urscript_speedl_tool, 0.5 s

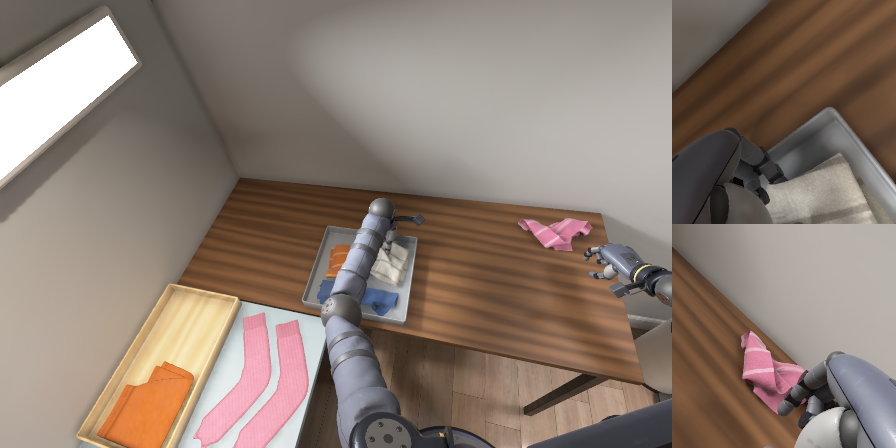R 596 889 476, -9 95 30, -7 -31 95, 17, tips 15 24 124, 15 69 125, 6 43 74, -10 40 66, -22 39 59. L 53 930 618, -9 94 -33, -24 -34 -91, 17, tips 15 -24 124, 15 -69 126, 7 -43 74, -10 -40 66, -22 -40 59. Base. Camera 972, -11 78 61, 99 14 0

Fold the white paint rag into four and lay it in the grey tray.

speedl(in_tool([0.000, 0.000, 0.000, 0.00, 0.00, 0.00]), a=5) # right
rq_move(209) # right
set_thumb([0.000, 0.000, 0.000]) # right
set_index([0.000, 0.000, 0.000]) # right
set_middle([0.000, 0.000, 0.000]) # right
set_ring([0.000, 0.000, 0.000]) # right
set_little([0.000, 0.000, 0.000]) # right
speedl(in_tool([0.001, 0.006, -0.041, 0.11, -0.01, 0.05]), a=5) # left
rq_move(206) # left
set_thumb([0.000, 0.000, 0.000]) # left
set_index([0.000, 0.000, 0.000]) # left
set_middle([0.000, 0.000, 0.000]) # left
set_ring([0.000, 0.000, 0.000]) # left
set_little([0.001, 0.002, 0.003]) # left
set_base([0.000, 0.000, 0.000])
